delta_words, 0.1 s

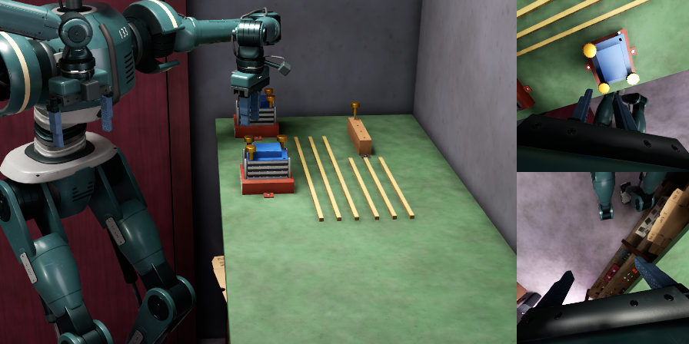R -349 572 1539, 0 100 0, 65 0 76, 110. L -18 660 1882, -1 100 2, -47 1 -88, 37. Base. Camera 1623, 0 39 92, 100 0 0

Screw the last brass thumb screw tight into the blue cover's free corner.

R right 0 L right 18 up 43 away 19 ccw 9 B500500500
